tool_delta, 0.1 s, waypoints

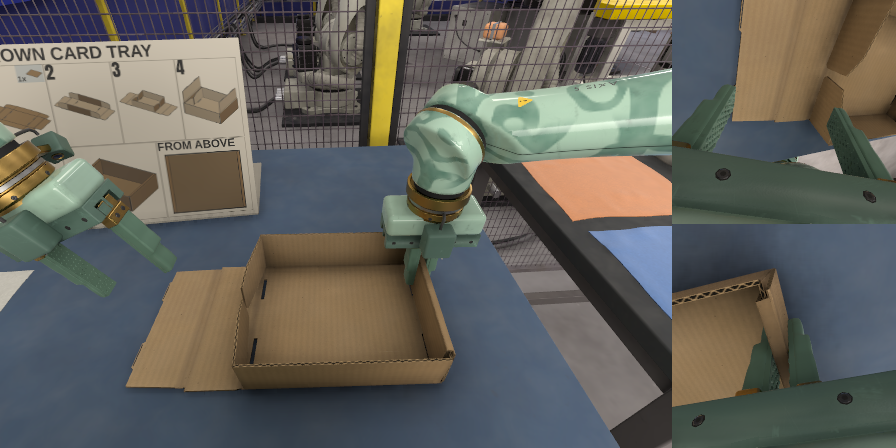R 113 350 309, -1 100 1, 100 1 3, 9. L -227 277 247, 43 90 2, 90 -43 3, 81. Base. Head -3 40. Camera 383, 0 64 77, 100 0 0

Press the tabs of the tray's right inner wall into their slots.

R500500508500500500497 L500500500500500502500 B500501500 E498498
